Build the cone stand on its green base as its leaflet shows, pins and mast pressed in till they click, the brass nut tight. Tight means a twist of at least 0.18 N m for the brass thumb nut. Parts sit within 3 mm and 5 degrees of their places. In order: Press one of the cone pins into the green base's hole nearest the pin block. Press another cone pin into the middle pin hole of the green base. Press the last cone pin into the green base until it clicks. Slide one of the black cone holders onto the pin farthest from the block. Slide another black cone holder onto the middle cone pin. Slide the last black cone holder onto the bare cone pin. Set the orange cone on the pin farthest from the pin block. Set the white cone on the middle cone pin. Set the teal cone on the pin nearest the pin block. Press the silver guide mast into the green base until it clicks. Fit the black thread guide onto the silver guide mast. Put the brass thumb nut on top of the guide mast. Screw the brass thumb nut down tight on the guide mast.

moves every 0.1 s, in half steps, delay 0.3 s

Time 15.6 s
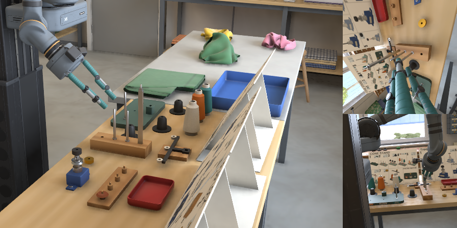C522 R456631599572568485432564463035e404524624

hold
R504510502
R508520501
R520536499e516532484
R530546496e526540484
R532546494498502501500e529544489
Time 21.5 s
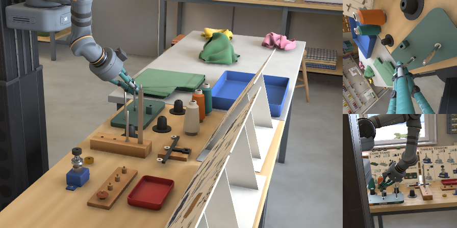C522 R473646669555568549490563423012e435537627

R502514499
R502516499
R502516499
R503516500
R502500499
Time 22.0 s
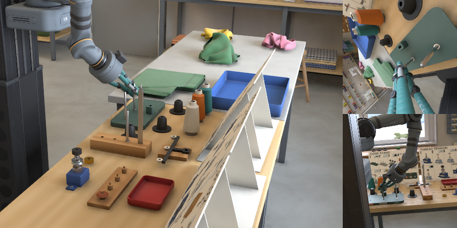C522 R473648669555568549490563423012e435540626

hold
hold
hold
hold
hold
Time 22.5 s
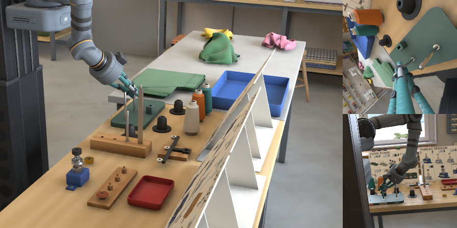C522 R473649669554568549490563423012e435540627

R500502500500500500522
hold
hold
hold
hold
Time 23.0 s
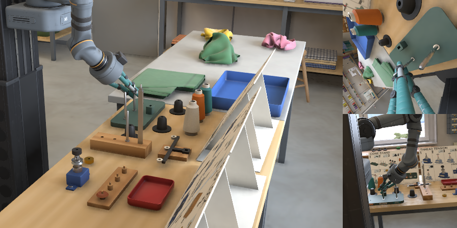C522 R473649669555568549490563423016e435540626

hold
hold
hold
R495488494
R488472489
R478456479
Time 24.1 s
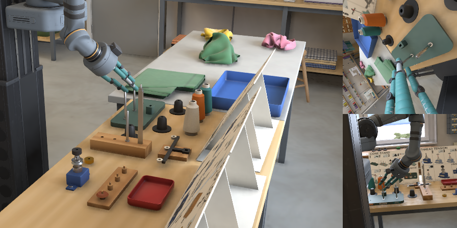C522 R468637662556569547488562423035e427528627

R502470389502538499500
R501478385502540499500
R501488385502540499500
R501498382499542498500
R499508383499542498500
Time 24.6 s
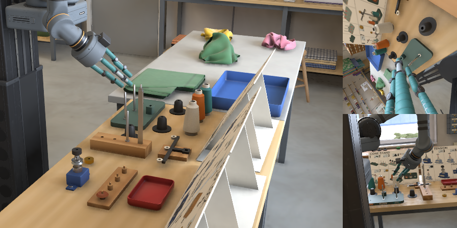C522 R467627636567568529465563431035e416519627

R499514383500540500500
R499516389500538500500
R499518402497536500500
R498516426497528500500
R499510454498518501500
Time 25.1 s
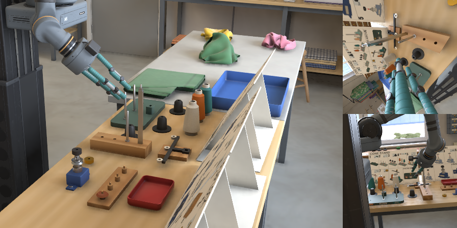C522 R466629606573568504443564448035e411523623

R501506479
hold
hold
R500500500
hold
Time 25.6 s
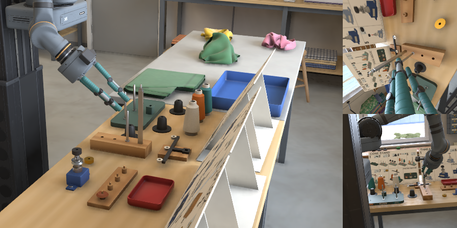C522 R466631594573568494437564456035e411526622

hold
R501510502
R505522503497502500500
R518538503
R530548501
R530546499
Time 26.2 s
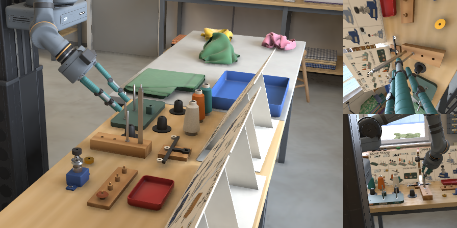C522 R466633594573568493436563456035e412528622

R524536498
R517524499e515520493
R512516498e509512492
R504508499
hold
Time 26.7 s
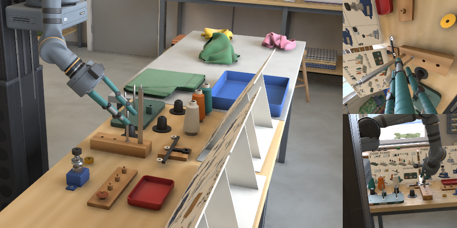C522 R473643594573568492436563456035e417538619

hold
R501500502500500500465
hold
hold
hold
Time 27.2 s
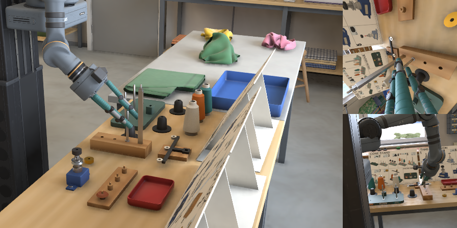C522 R474645594573568492436563456035e418539619

hold
hold
hold
hold
hold
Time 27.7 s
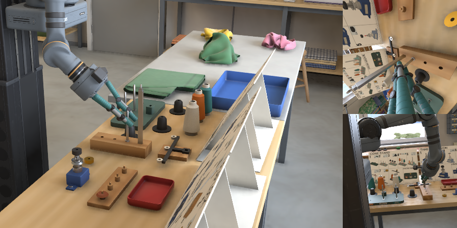C522 R474645594573568492436563456013e418539619

hold
R500486500
R500470500
R502458506500498500500
R505454519500494500500
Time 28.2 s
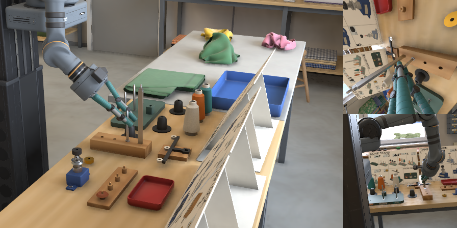C522 R474645594573568492436563456013e418539619

R510462546500486500500
R516472575500476500500
R521480597502470499500
R523486609502466499500
R522488614502466499500
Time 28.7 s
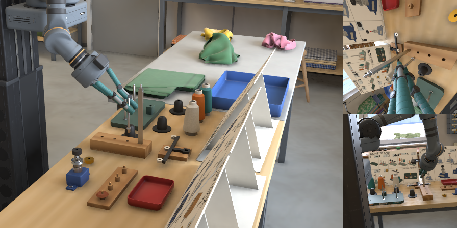C522 R475635599573569495438562453013e419529623

R523488616503464500500
R522488614501464502500
R521490613500464500500
R518496615500464500500
R512502615503464500500
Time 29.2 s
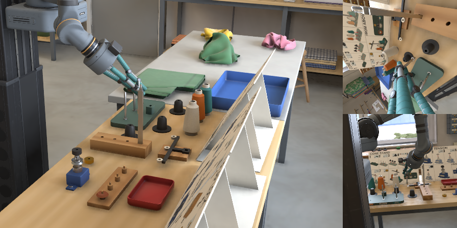C522 R482630630570569519456563436013e428522630

R505510615503462500500
R497520612500464500500e546516509
R487532610500464500500e547528503
R480540605501464502500e546538509
R478544596501466502500
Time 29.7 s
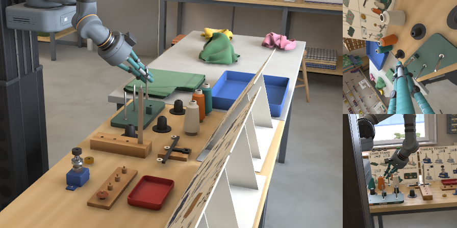C522 R485630658562569539477563425013e437521636

R477542584501470502500
R479532562500478500500
R485520538498486501500
R493510516
hold
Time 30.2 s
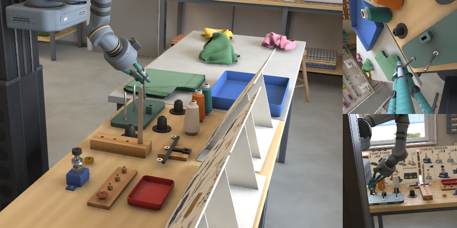C522 R480641687546568557503563422013e450533638

hold
hold
hold
hold
hold
R502502499
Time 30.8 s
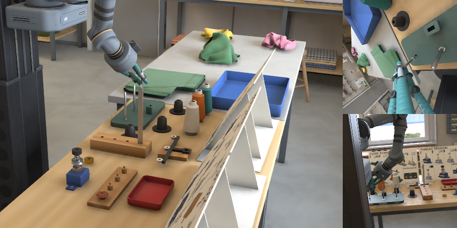C522 R479643690543569558506562422013e452534639

R502506496
R502508496
R502510496
R502510499
R500510500
R500512500
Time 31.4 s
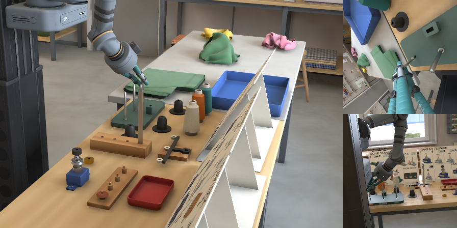C522 R479645689543569558506562422013e452536638

R500512500
R500512500
R500514500
R500516500
R500518500
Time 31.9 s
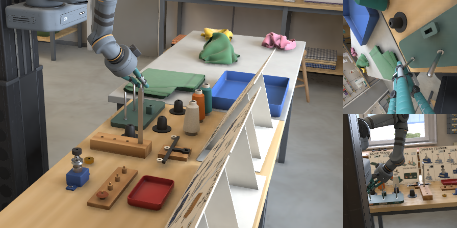C522 R479647689543569558506563422013e452539638

R500518500
R502500499500500500500
hold
R502500499500500503500
R500500500
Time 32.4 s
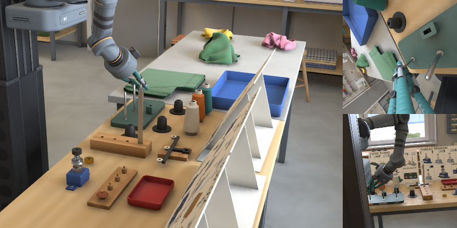C522 R479649689544568558506563422013e452541637

hold
hold
R500500500500500500522
hold
hold
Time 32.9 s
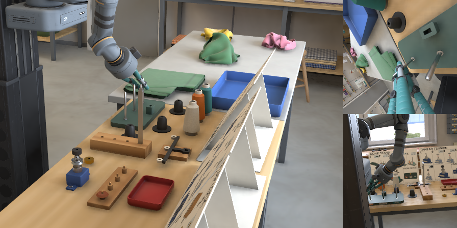C522 R479649689543569558506563422013e452540637

hold
hold
hold
hold
hold
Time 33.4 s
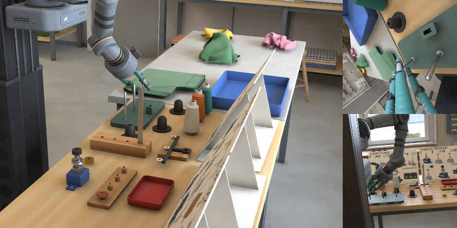C522 R479649689543569558506563422035e452540637

R495490494
R491478486
R485460479
R483448473
R498444466497500500500
R523448462495500497511
R556462458491500495500
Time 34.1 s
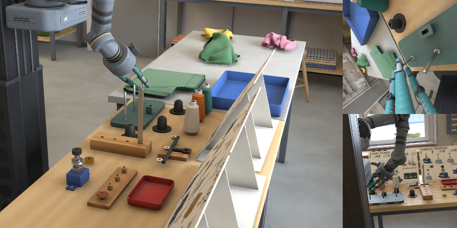C522 R477643686543569558506562422035e447532636

R577476449488500495500
R576492432484500493500
R560506416481502493500
R533520402480504491500
R511532397482504491500
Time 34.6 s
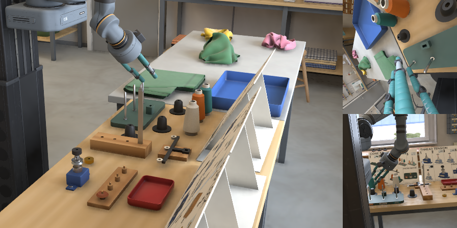C522 R488632674545572552507555417046e451521643

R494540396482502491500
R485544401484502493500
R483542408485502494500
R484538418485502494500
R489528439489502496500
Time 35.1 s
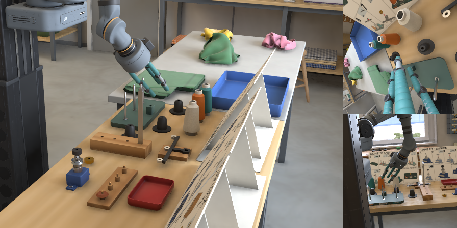C522 R493640648551577540510541409046e446529635

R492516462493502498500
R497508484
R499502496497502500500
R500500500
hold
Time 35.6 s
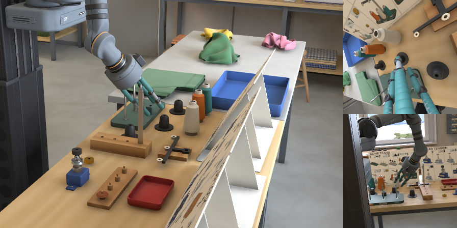C522 R490647632554578533510533406046e442535629

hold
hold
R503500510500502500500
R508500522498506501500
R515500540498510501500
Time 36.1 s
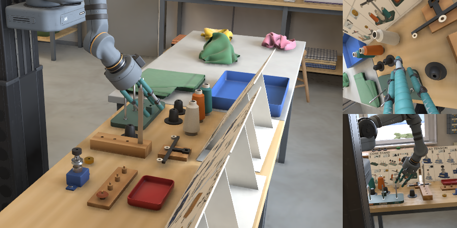C522 R490647632554578532510532406046e441535629

R521498553498514501500
R516500547498512501500
R510500531498508501500
R503500513
R501500504
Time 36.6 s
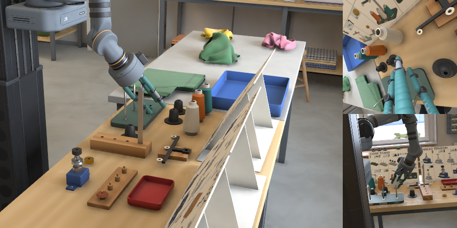C522 R493647639556578527503531405046e445532634

hold
hold
hold
hold
R504500505500498500500
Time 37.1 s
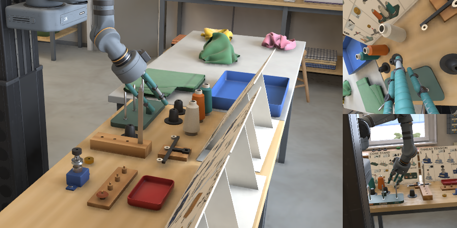C522 R494647643556579524499530405046e447531638

R509500514500494500500
R516500526500488500500
R521500532500486500500
R520500527500488500500
R514500517500492500500
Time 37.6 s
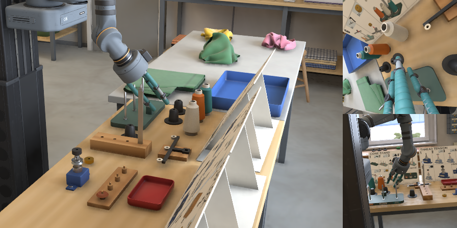C522 R496647646555579527503530405046e449531639

R506500508
hold
hold
hold
hold
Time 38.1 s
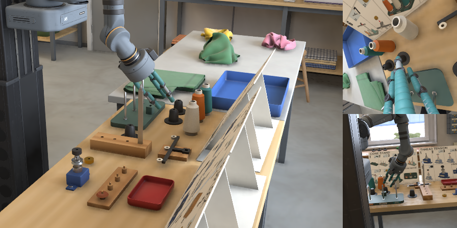C522 R499647650553579530509530405046e453532641

R504508502
R509518505
R516534510503498500500
R521544513
R521544513
R520534512
R515524508
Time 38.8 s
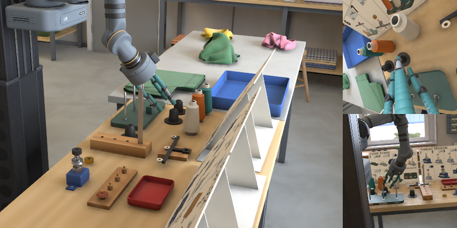C522 R502652652553579532510532406046e456538641

R509516505
R504508502
hold
hold
R500500500500500500460
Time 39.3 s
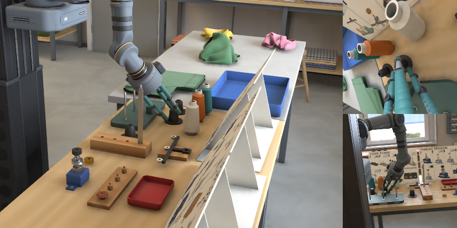C522 R506660654553579532510532406046e459544642

R500500500500500500460
R500500500500500500460
R500500500500500500462
hold
hold
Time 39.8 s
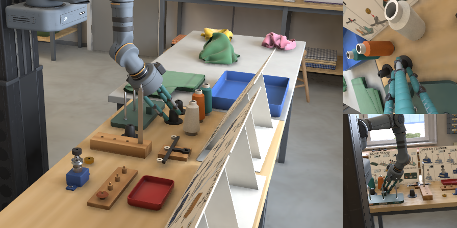C522 R506660654553579532510532406035e459544642

hold
hold
hold
hold
R500490500e500488497
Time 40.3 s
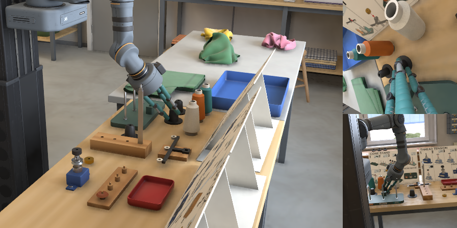C522 R506660654553579532510532406034e459544642

R500476500e499476498
R497462503500502500500e497462500
R494452508500502500500e494452508
R486438514500504500500
R476430525500506500500
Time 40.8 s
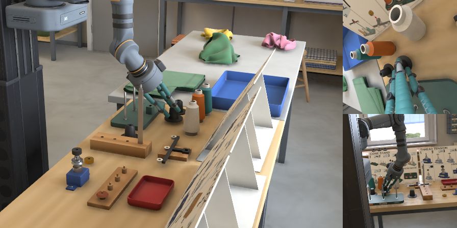C522 R506656654553579532510531406034e459542642

R465426537500508500500
R457428546503510500500
R449436555503510500500
R445448562503510500500e457448546
R440464568503510500500
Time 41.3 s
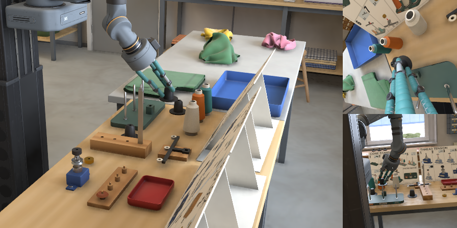C522 R500638660555579527503530405034e455524648

R438478572503510500500
R441488567501510502500
R445496562501508502500
R456500547
R470502530501502502500
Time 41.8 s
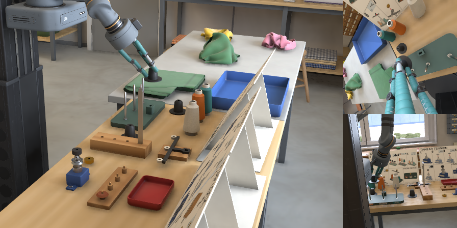C522 R483627679559578521492531405034e440511663

R486502514
hold
hold
hold
hold
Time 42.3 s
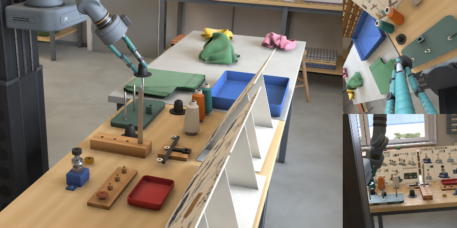C522 R476627686559579520490532406034e433510672

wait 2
R503510500498500501500
R503520500498500504500
R503530500
R503536500
R500548500
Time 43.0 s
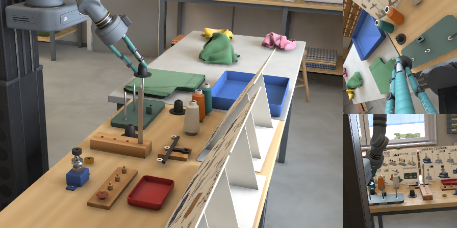C522 R477629686558579520490531405034e434512672

R499562498
R500574500
R500574500
R500558500
R499540498
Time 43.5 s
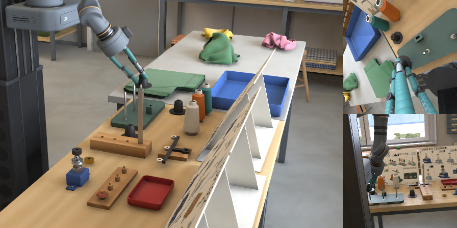C522 R477642686558579520490531406034e435527671

R499526498e490524535
R500520500e491520536
hold
hold
hold
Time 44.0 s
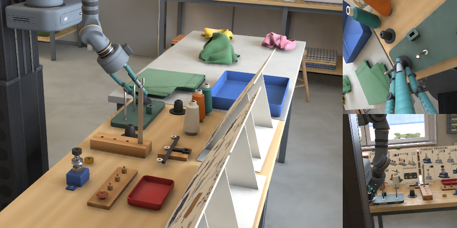C522 R477655686557579520490531406034e434538676

R502500499
hold
hold
hold
R500502500500500500512
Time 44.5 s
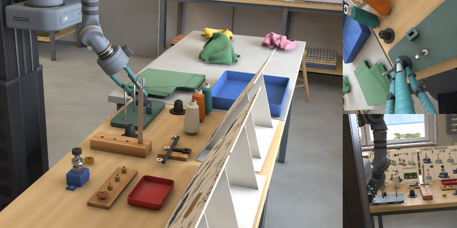C522 R477655686557580519489531405034e434538677

hold
hold
hold
hold
hold
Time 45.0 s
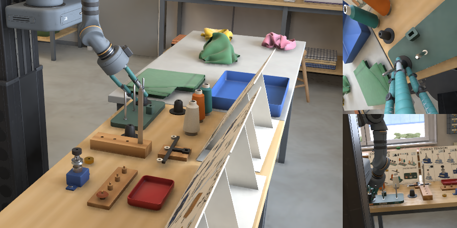C522 R477655686557580520489531405042e434538676

R495490497
R488478495
R478462492
R475446492
R479430494500496500500
R492424494502494499500
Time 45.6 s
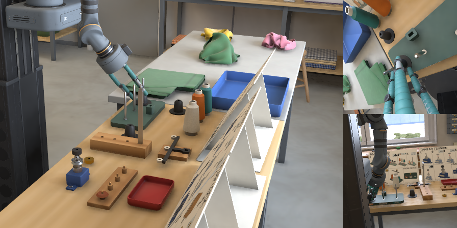C522 R475652685557580519489531405046e431533676

R522426489500490497500
R553436482500486497500
R580464475502486499500
R594496469502488499500
R592528470502488499500
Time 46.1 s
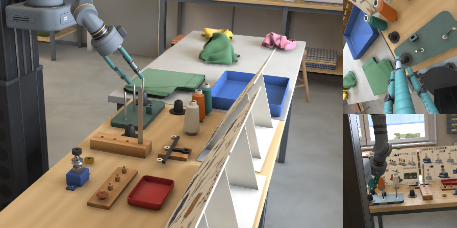C522 R475633683557580521494530405046e432516680

R584548472500488497500
R570560478499490496500
R556562482499492496500
R535548489499496498500
R520532493499498498500
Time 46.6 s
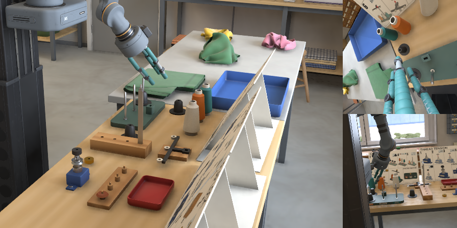C522 R497638675554579529506531405046e450527674

R510516497
hold
hold
hold
hold
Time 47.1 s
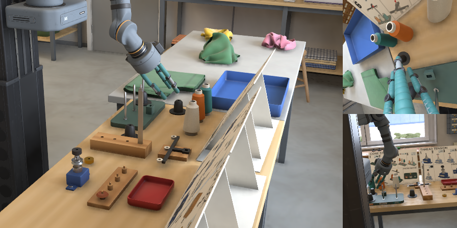C522 R504647673553579531510531405046e454535671

R504508502
R508520506
R516536510
R521546513497500500500
R521544513
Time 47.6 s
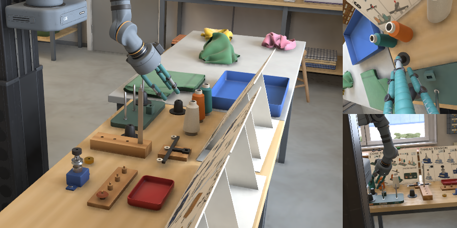C522 R504648673554579531509531405046e454535671

R519534510
R515524508
R509516505
R504508502
hold
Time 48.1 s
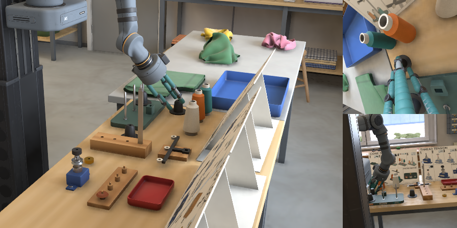C522 R510659676554579530509530405046e459546673

R500500500
R500500500500500500460
R500500500500500500460
R500500500500500500460
R500500500500500500460
R500500500500500500465
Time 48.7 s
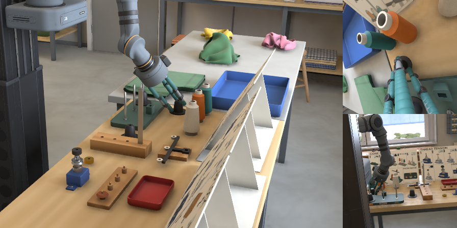C522 R511660677554579530509530405045e460547673

hold
hold
hold
hold
hold
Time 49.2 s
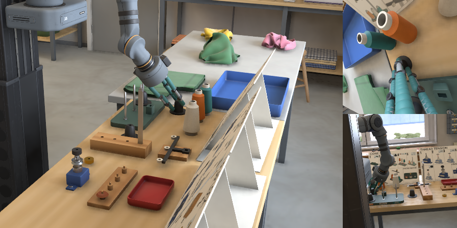C522 R511660677554579530509530405034e460547673

R499486498
R497470500
R494454499500502500500
R487442497500504500500
R472424492501510502500
